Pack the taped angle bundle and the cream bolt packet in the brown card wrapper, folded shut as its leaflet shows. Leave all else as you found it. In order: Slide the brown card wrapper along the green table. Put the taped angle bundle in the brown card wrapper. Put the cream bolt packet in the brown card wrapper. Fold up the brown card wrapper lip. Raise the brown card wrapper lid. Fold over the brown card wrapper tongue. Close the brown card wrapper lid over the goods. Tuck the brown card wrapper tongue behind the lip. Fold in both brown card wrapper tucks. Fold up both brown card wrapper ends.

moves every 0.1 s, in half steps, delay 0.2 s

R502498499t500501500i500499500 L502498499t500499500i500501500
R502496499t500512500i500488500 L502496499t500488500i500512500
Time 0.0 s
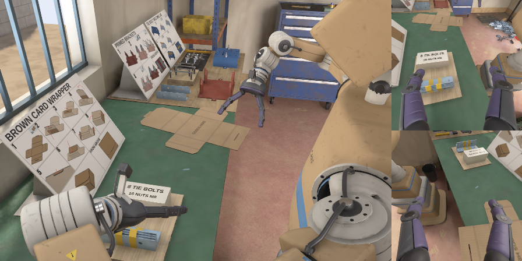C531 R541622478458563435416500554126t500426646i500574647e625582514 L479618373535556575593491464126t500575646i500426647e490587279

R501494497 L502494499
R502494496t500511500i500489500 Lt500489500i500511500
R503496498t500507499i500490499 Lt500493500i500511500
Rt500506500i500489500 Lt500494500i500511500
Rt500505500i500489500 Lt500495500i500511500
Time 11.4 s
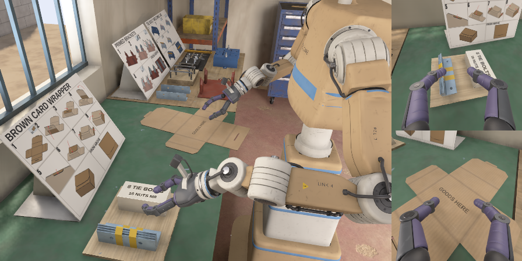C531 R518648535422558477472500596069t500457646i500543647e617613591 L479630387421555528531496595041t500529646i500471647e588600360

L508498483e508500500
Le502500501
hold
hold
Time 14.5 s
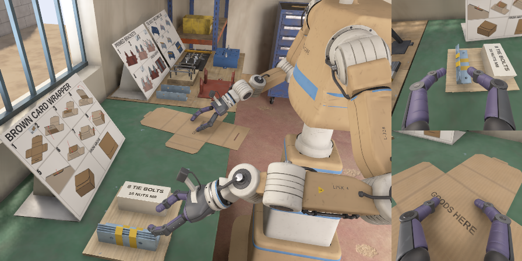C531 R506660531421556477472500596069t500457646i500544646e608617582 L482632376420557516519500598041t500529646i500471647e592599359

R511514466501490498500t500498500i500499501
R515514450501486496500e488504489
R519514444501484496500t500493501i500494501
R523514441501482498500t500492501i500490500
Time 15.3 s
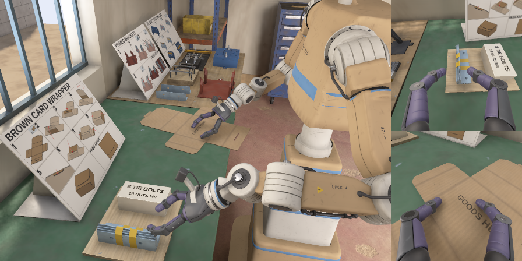C531 R509660515425556465458500591067t500463645i500547646e606619578 L481632377420558516519500598041t500529646i500471647e592599359

R523514443501484496500t500496501i500489500
R521512448501484496500t500501500i500493500e483502486
R520510453499484496500t500500501i500496500
R515498473t500499501i500497500
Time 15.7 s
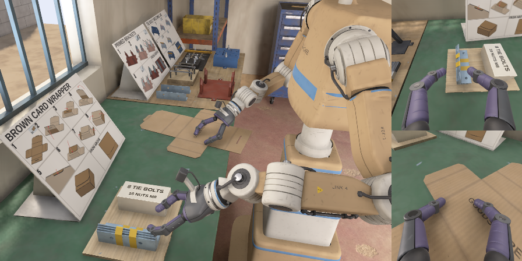C531 R512661505428556459449499586057t500469645i500543646e604620574 L481632376420558516519500598041t500529646i500471647e592599359

R514484490t500496501i500498500
R516466506
R523456516t500489500i500499500
R526458518t500488500i500501500
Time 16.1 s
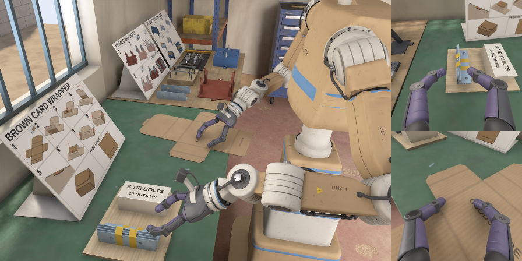C531 R515658498432557454444500583056t500468646i500541646e602620573 L481632376420558516519500598041t500529646i500471647e592599359

R521468515
R511480509t500496500
hold
R502498501
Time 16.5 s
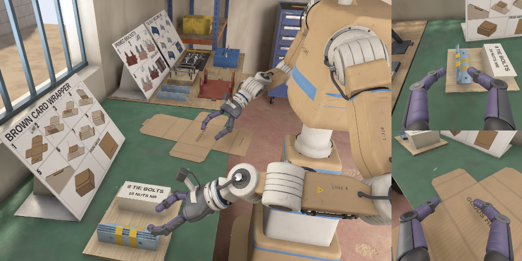C531 R519651501432557454443500582068t500457646i500542646e605619578 L481632376420558516519500598041t500529646i500471647e592599359

hold
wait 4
R501498504
hold
hold
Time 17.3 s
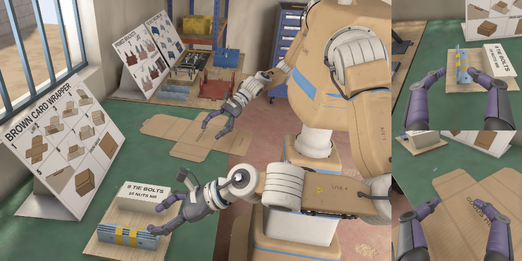C531 R519651502432557454443500582069t500457646i500542646e606619578 L481632376420558516519500598041t500529646i500471647e592599359

hold
R494502516500508500500
R483508534500518500500e504500501
R473514551500526500500
R468518561500530500500
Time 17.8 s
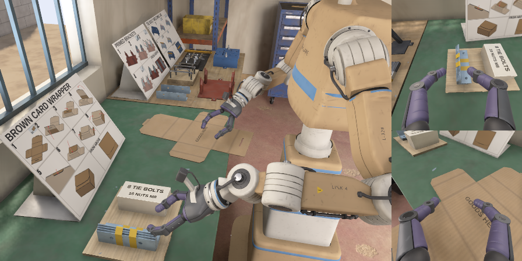C531 R518651503431557455445500584069t500457646i500542646e606619578 L481632376420558516519500598041t500529646i500471647e592599359

R469520559500530500500
R473520549501526502500
R481522528502516501500
R490524509
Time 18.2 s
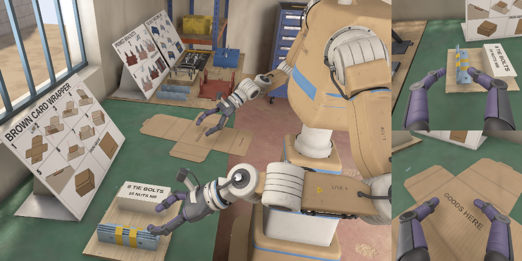C531 R513655514425558468461501592069t500457646i500542646e608619577 L481632376420558516519500598041t500529646i500471647e592599359

R494524502500502500500
R496520499
R498514501i500501501
R501514502
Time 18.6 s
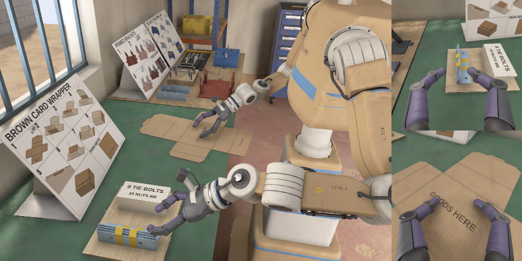C531 R508660519422557475470500595069t500457646i500542646e607620575 L481632376420558516519500598041t500529646i500471647e592599359

hold
Rt500500501
R500514500
R504514486501496498500
R508514471501490498500t500499501
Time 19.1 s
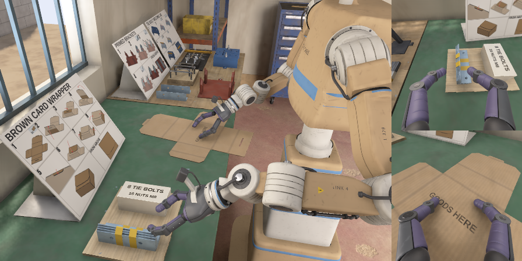C531 R508660519421556476470500596069t500457646i500542646e607620574 L482632376420557516519500598041t500529646i500471647e592599359

R513514457501484498500i500499501e488500493
R519514451501482496500t500494500i500497501e486500494
R521514450501482496500t500492500i500495501
R522514448501482498500t500491500i500493501
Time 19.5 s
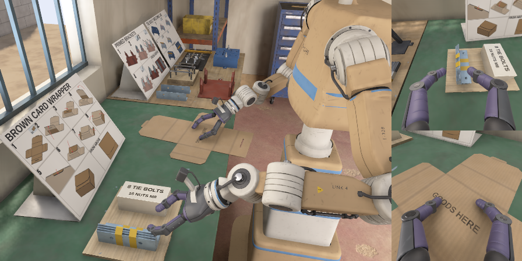C531 R508660514422556471465500594068t500462646i500547647e606621573 L481632377420558516519500598041t500529646i500471647e592599359

R522514452501482498500t500492501i500490501
R519512459501484496500t500492501i500489501
R516500475501488496500t500492500i500488500
R512486492t500493500i500488500
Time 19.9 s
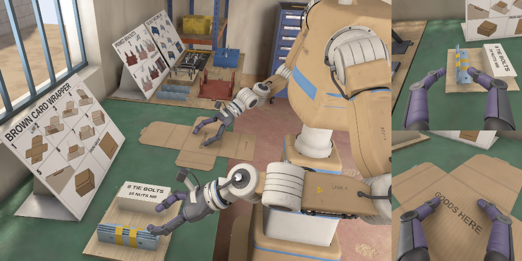C531 R511660504426556463455500589073t500459646i500549647e604621571 L481632376420558516519500598041t500529646i500471647e592599359

R516468506
R525454516t500503500i500499500
R527458515500500500500t500505500i500504500e509492524
R522468512i500505500
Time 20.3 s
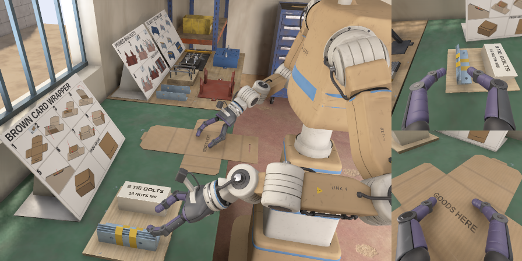C531 R514657501429557460451500587070t500451646i500538647e605621572 L481632376420558516519500598041t500529646i500471647e592599359

R512482507t500503500
hold
R502496501
hold
